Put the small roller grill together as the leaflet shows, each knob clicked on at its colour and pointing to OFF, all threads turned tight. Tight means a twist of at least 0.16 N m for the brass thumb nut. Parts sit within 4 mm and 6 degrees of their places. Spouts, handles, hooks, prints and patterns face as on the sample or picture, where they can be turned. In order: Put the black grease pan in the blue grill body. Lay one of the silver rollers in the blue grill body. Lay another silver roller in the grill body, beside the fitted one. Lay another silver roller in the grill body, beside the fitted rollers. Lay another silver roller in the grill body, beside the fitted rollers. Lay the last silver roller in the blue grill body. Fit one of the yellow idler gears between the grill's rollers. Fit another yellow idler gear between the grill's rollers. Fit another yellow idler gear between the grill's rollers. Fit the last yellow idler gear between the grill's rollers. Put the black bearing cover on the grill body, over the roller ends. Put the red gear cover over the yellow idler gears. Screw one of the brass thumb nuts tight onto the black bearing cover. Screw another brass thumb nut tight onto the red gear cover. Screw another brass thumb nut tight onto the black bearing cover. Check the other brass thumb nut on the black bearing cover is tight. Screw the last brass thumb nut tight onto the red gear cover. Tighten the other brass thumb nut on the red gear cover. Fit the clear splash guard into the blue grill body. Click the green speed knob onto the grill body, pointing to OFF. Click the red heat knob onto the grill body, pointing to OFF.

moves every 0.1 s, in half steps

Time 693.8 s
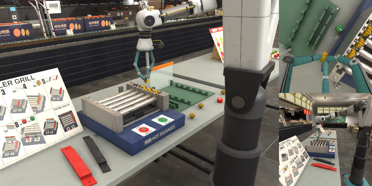C522 R502597542500600500430500429005t500483699i504503699m495503699e593504536

R429448401e438490497
R446484426
R466512451
R484520472
hold
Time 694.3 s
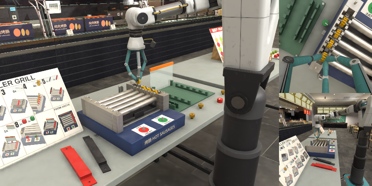C522 R493596531500600500430500429005t500483699i504503699m495503699e583503535

hold
hold
R501498496500502500500
hold
hold
hold
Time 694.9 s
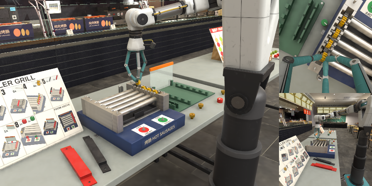C522 R493596530500600500429500429005t500483699i504503699m495503699e583504535

R500508498
R500520498502504498500
R500530498t500510497i488493495
R500532498
R500524498
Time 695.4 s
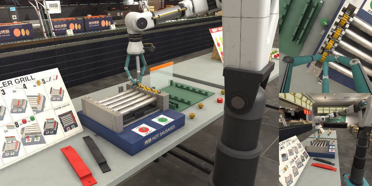C522 R493601531501600501428501430005t500483699i504503699m495503699e582506535

hold
hold
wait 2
Rt500508498i491494496m509494496
Rt500503499i497498499m503498499
Rt500499500i501500500m499500500
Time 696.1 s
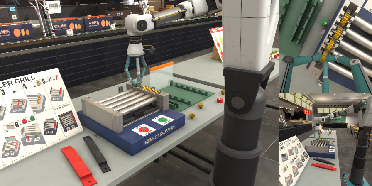C522 R493602531501600501428501430006t500483699i504503699m495503699e582507535

Rt500499500i501501500m499501500
Rt500499500i501501500m498501500
Rt500498500i502501500m497502500
Rt500494500i506504500m493504500
Rt500493500i513507500m487507500
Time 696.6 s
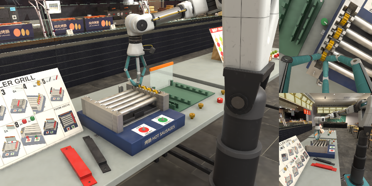C522 R493602531501600501428501430013t500479699i507505699m492505699e582507535

Rt500496501i514508501m490505501
Rt500501501i512506501
Rt500503500
Rt500503500i500499500
R500498498t500503499i497498500
